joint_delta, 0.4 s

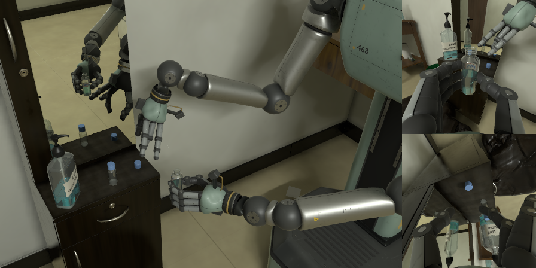R joints 19 4 16 96 15 -90 -106, 623 -407 110, 41 -10 -91, 25 97 1, 46, tips 0 -37 145, 23 101 131, 0 26 147, -23 103 129. L joints 25 4 -42 64 -23 11 103, 626 -174 98, 50 -86 -9, -87 -50 -3, 24, tips 0 22 144, 23 -20 146, 0 -20 146, -23 -20 146. Torso joints 550. Camera 1048 550 896, -45 -67 -59, -84 54 3

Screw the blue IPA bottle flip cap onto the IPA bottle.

R492494498467503552515489t500507500i500502498m500500500r500500501 L536474517418517523493485t500477490i500512496m500513496r500514495
